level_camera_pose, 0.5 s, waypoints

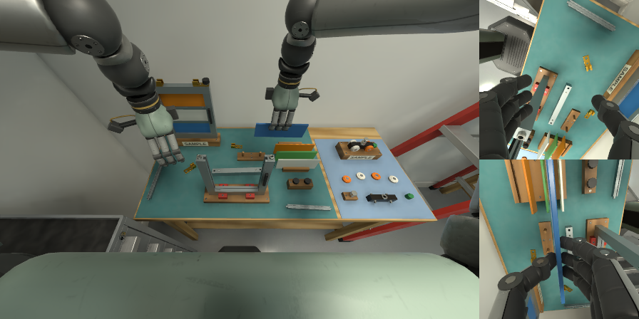R 131 389 420, -2 100 -4, -1 -4 -100, 0, tips 0 -10 144, 23 8 146, 0 8 146, -23 8 146. L -202 370 298, 1 100 -2, -33 3 94, 81, tips 0 54 145, 23 -44 147, 0 -44 147, -23 -44 147. Base. Head 0 55. Camera 648, 0 82 57, 100 0 0
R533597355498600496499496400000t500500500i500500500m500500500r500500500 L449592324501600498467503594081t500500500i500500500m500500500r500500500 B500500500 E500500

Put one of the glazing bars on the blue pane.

R510577334496600492500492400000t500523487i500487494m500487493r500487494 L422609333501600500419501558045t500483500i500519500m500519500r500519500
